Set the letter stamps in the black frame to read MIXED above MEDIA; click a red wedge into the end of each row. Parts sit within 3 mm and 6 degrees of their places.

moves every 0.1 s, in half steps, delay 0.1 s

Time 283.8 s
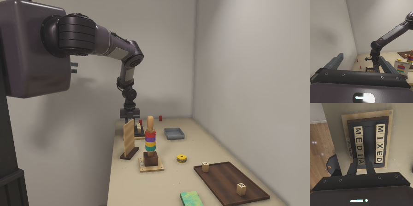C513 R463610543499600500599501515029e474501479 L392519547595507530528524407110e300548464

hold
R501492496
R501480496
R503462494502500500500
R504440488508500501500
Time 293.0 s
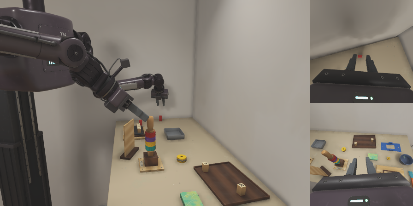C513 R493548409569567527536500407027e400485331 L508591614507587549599501484029e420549554

L496540499
L496528497500500498500
L498520498
L498512498
hold
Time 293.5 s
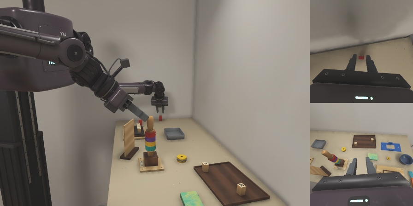C513 R493548409570567527536500407027e400485331 L508603615505588548599500489029e421548554

L498498500
L498498500
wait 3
L496496497
L496494497
hold
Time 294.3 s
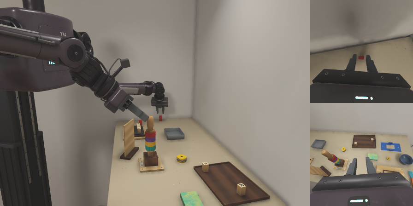C513 R493548409569567527536500407027e400485331 L508604615506588548599500489029e421548554

hold
L498498498
hold
L498502498500498500500
L498510498502494500500
L498518500502492500500
L498526500
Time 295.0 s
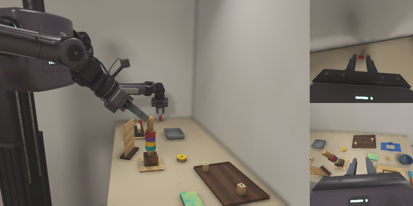C513 R493548409569567527536500407027e400485331 L508605615504587549600500491029e422548554

L498524498
L498518498
L496508497
L496502497
hold
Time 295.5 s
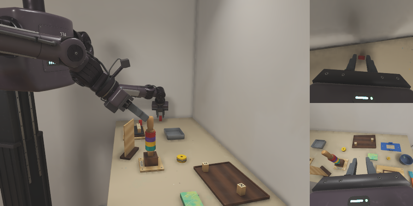C513 R493548409569567527536500407027e400485331 L508611615503587549600500493029e423548554

hold
L498496498500500500471
hold
hold
L498498500
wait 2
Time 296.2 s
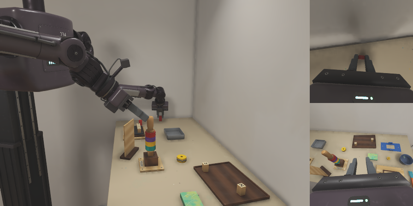C513 R493548409569567527536500407027e400485331 L508611615503587549600501493019e423548554

hold
hold
L498484500
L496466497
L487450492
L474444482500498500500
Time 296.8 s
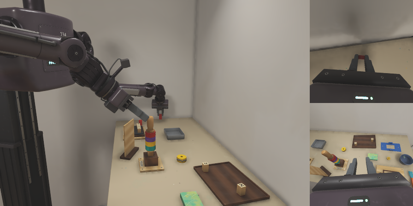C513 R493548409569567527536500407027e400485331 L507606614503587549600500493019e422548554

L451442459500496500500
L430446437500492500500
L420454422500490500500
L418462411500490500500
L421472402500490500500e422502481
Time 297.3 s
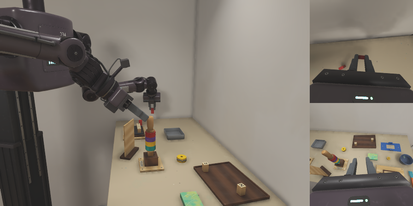C513 R493548409569567527536500407027e400485331 L492592599501587549600500498019e406553549

L428478397500490502500e426492491
L433482393498490502500e437486503
L439486390498490502500e446480510
L446492385500490500500e461476519
L451496382500490500500e478476527
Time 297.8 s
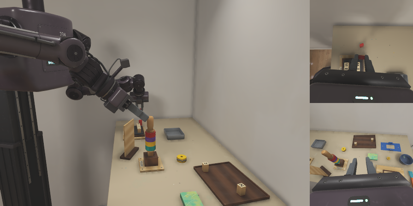C513 R493548409570567527536500407027e400485331 L473586571497587549600500507019e386550548

L459504381498490502500
L466512384498490502500
L478524404
L488536430500496500500
L494548459
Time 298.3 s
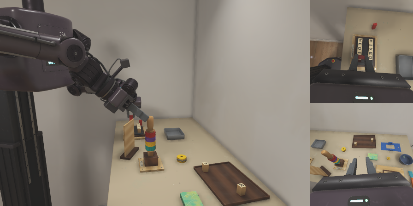C513 R493548408569567527536500407027e400485331 L464590542493587549599500514019e386546554

L496550483498498500500
L497542495
L498532500
L500520502
L500512500
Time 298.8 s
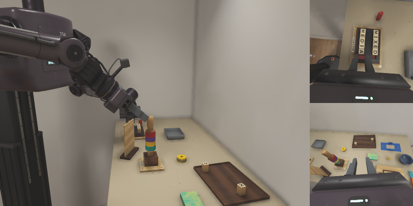C513 R493548409569567527536500407027e400485331 L464601538492587548599500516019e388547555

L498506500
hold
hold
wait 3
L500500502
hold
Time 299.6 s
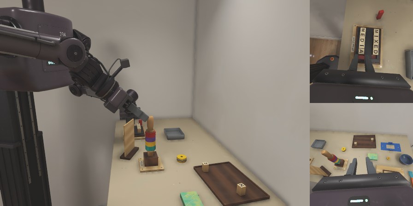C513 R493548409569567527536500407027e400485331 L464602538492587548599500515019e388547555

L498500502
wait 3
L498500502
L495502503500500502500
L495504505
L495504505
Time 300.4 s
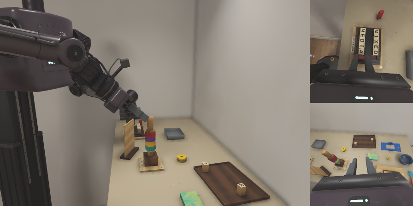C513 R493548409569567527536500407027e400485331 L464603538492587548599501515019e388547554

L497506504
L498506502
L498508500
L498510500
L498510500
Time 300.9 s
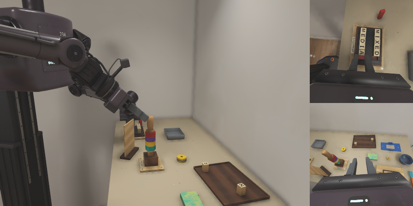C513 R493548409569567527536500407027e400485331 L463604539492587548599501515019e388547554

L498510500
L500510500
L498510500
L498512500
L498518500
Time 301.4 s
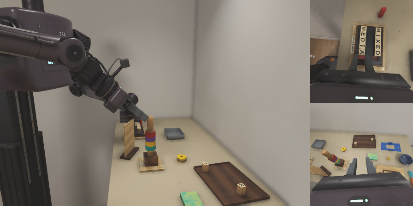C513 R493548408570567527536500407027e400485331 L463606539492587549599501516019e389547555

L498520500
L498524500
hold
hold
hold
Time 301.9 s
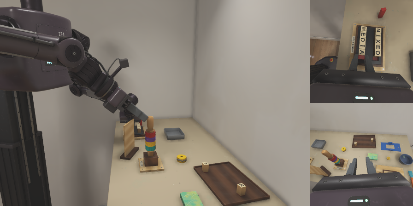C513 R493548408570567527536500407027e400485331 L463607539492586550599500516019e390547555

L498518502
L498510502
L498504500
L498500500
L498496500
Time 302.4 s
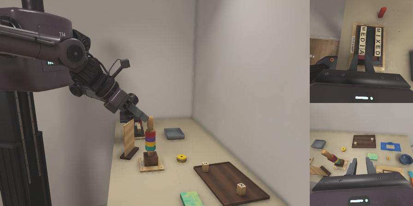C513 R493548408569567527536500407027e400485331 L463607539491587549599501516019e389547555

L498494500
hold
hold
L498500500
L498502500
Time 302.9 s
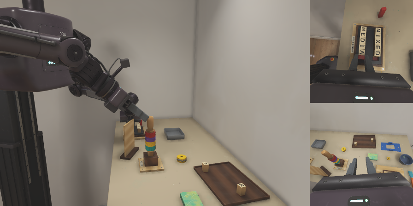C513 R493548409570567527536500407027e400485331 L463606539492587548599501516019e388547554

L498502500
hold
hold
L498500500498500500510
hold
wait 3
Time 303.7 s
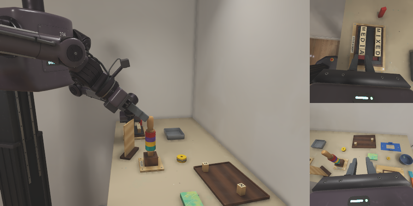C513 R493548409569567527536500407027e400485331 L463607539492587549599501516019e388547555

hold
L498498500
L498486500
L498472502
L497454504
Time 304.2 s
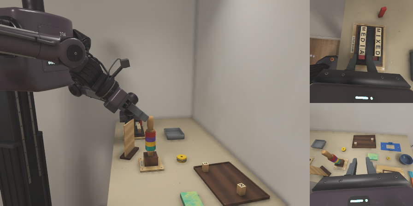C513 R493548409569567527536500407027e400485331 L463606539492587548599501516029e388547554

L493442509500498500500
L479442531502494500500
L468448556502490500500e459482502
L466460582500484500500e449486489
L471470603500480498500e455496473
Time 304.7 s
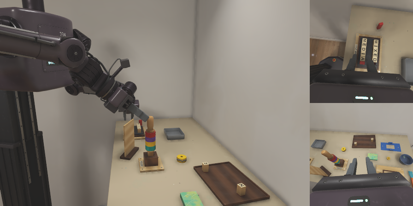C513 R493548408569567527536500407027e400485331 L460592546490587548598501520029e381545554

L490482614500480498500e483512467
L512494615500482500500
L536506610500482500500
L554516601502480500500
L565530582502482498500
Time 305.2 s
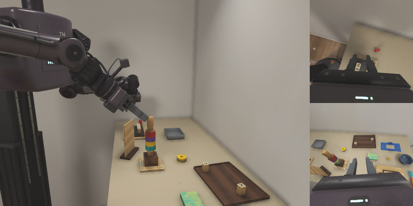C513 R493548408570567527536500407027e400485331 L460588575482588544593501537029e380549546

L564540562500486498500
L545544539500490498500
L526544518
L511536506502498498500
L502528498
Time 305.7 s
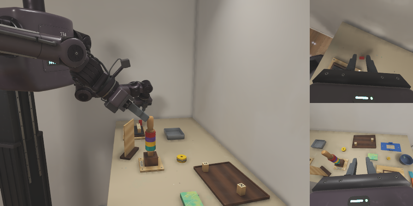C513 R493548409569567527536500407027e400485331 L473599590476588542587500548029e397553548

L500520498
L500512498
L498506500
L498502500
hold
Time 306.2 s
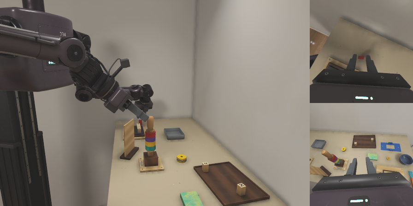C513 R493548409569567527536500407027e400485331 L474604590477588542587500549029e398553548

hold
hold
L498504498500496500500
L496512497500492502500
L496520499
L498526500
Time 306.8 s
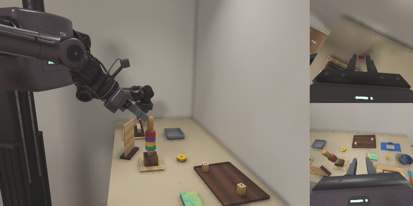C513 R493548409569567527536500407027e400485331 L474606590474587541586501552029e399553548

L498522500
L498514500
hold
hold
L498500500500500498471
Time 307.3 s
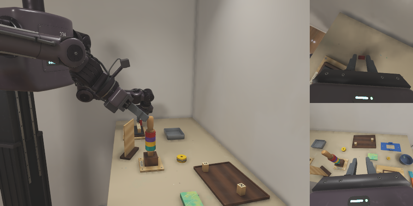C513 R493548409569567527536500407027e400485331 L474611590474587541586501552029e400553547

hold
hold
hold
hold
hold
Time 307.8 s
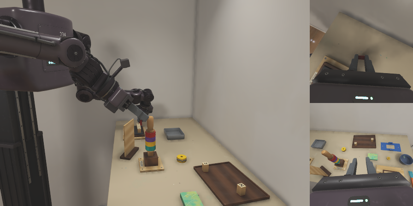C513 R493548409569567527536500407027e400485331 L474611590475588541586500552019e400554547

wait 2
L498486500
L498470498
L499450492500502500500
L499438482500506502500
L500434456500512500500
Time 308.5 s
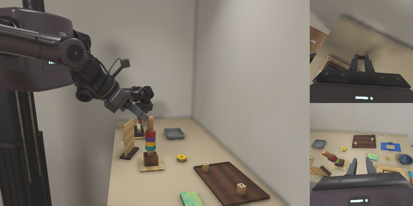C513 R493548409569567527536500407027e400485331 L474605589475588541586500551019e399553548

L502436430500518500500
L503444408500522500500e488490514
L505456396500522500500e494490515
L504468389500522502500
L506480388500522502500
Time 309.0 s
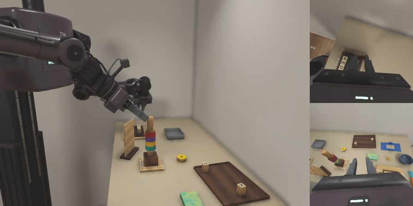C513 R493548409569567527536500407027e400485331 L475589569483587545593500536019e395551550

L507496394500522500500
L506510406498520500500
L502526432498514500500
L502540458498510500500
L501548480
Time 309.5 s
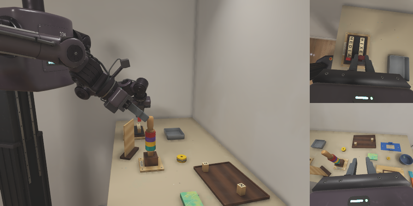C513 R493548408569567527536500407027e400485331 L476589543491587548598500518019e398551552

L499548494
L498538500
L498528500
L498518500
L498510500
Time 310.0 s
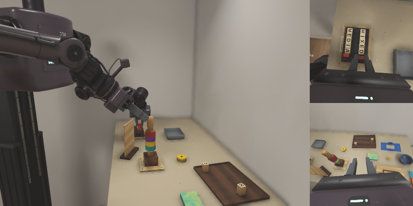C513 R493548409569567527536500407027e400485331 L477600540492588547599501516019e398551551

L498504502
hold
hold
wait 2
L497500504502500498500
L497504506
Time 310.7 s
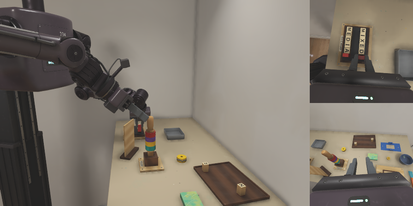C513 R493548409569567527536500407027e400485331 L477602540492588547599501516019e398551551

L497506506
L497506506
L497506504
L498506500
L498508500
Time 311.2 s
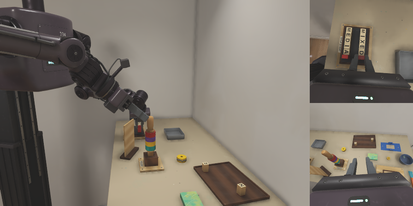C513 R493548409569567527536500407027e400485331 L476604542493587548599500516019e398551552

L498508500
L498510500
L500510500
L500508500
L498510500
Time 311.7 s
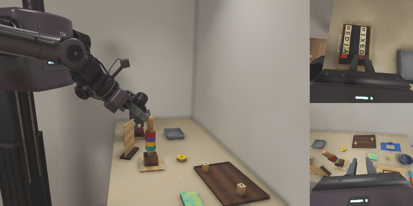C513 R493548409569567527536500407027e400485331 L476606541492587548599500516019e398551552

L498514500
L498520502
L498524502
L498524502
hold
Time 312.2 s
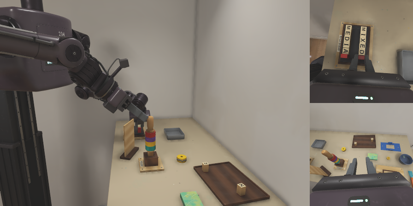C513 R493548408570567527536500407027e400485331 L476607541492587549599500516019e399551552

hold
L498518502
L498510502
L498504502
L498498502
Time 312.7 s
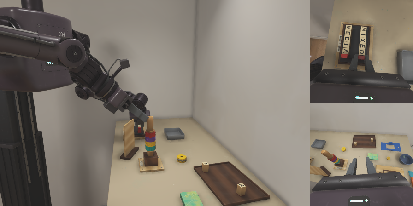C513 R493548408569567527536500407027e400485331 L476607541492587549599500516019e399551552

L498496500
L498494500
hold
hold
L498500500
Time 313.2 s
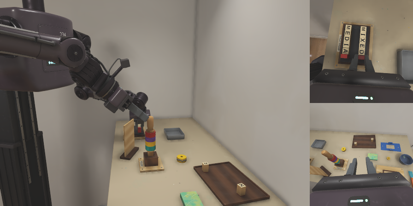C513 R493548409569567527536500407027e400485331 L476606541493588548599500516019e397551551

L498502500
hold
L498500502
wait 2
L498500502500500500510
L498500502500500500508
hold
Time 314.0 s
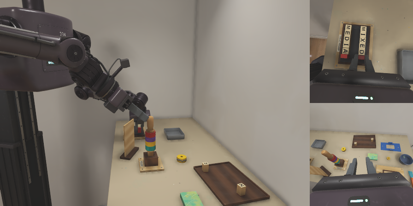C513 R493548408569567527536500407027e400485331 L476607541493587548599500516019e398551551

hold
hold
hold
L498490500
L498476500
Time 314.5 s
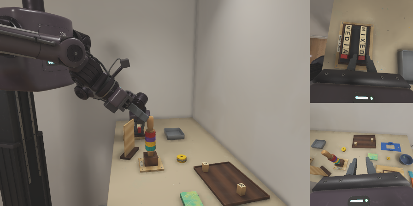C513 R493548409569567527536500407027e400485331 L476607541492587548599500516027e397551551

L502458500500506500507
L506440501502514500500
L514434502504526499516
L524446501506544499500e506482529
L534458503508556499526
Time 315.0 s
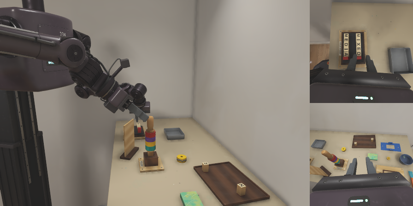C513 R493548409569567527536500407027e400485331 L479593542501586550600499500029e397550553

L542464504508560499500
L546470505508560497511
L548474503508562497500
L550476503509562495508
L552478504507562493500
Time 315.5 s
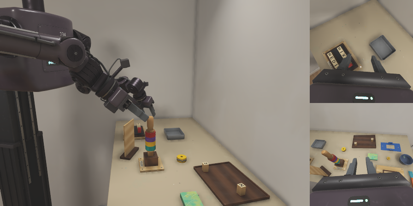C513 R493548409569567527536500407027e400485331 L492584542532582548583500445068e396544561

L552480504505562493500
L552482504505560493500
L554484506505560493500
L554484504503562492500
L554486504501562490500
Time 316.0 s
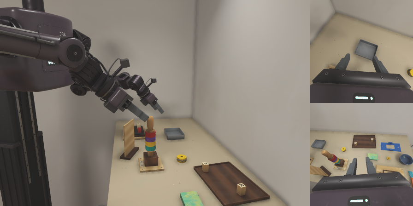C513 R493548409570567527536500407027e400485331 L507580543559577525538500408070e390546556

L552486504501562490500e534508501
L550488503501560492500e547496523
L548488503499554492500e554486534
L544488504499542494500e550482532
L536490503499524496500
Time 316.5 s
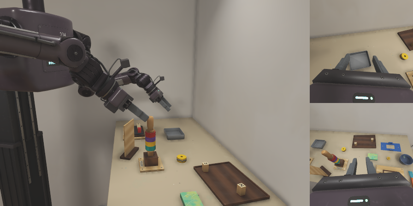C513 R493548409569567527536500407027e400485331 L521577544569572489485500401070e399548557

L522492499498512498500
hold
L498496498
hold
L498498500
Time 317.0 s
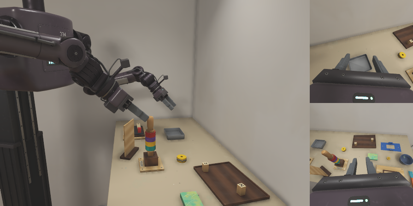C513 R493548409569567527536500407027e400485331 L526576544569571483476500403070e405546560

hold
hold
L498498500
hold
hold
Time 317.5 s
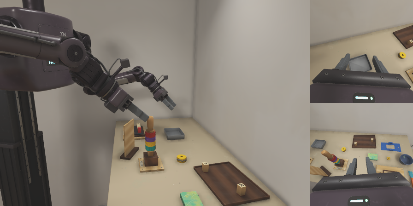C513 R493548409569567527536500407027e400485331 L526576544569571483476500403070e405546560

hold
hold
hold
hold
hold
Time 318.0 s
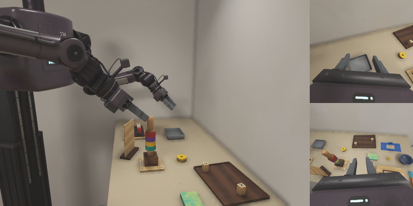C513 R493548409569567527536500407027e400485331 L526576545569571483476500403070e405546560

done
